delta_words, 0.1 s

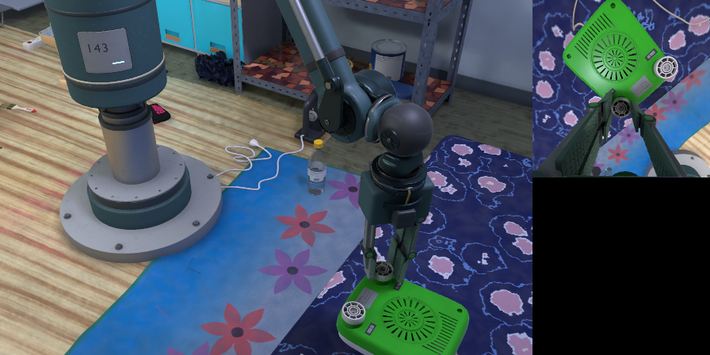R 209 757 710, 0 100 0, -98 0 -18, 39. Camera 951, -1 61 79, 100 2 0

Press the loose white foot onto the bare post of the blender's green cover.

R down 5 tipaway 0 close 38
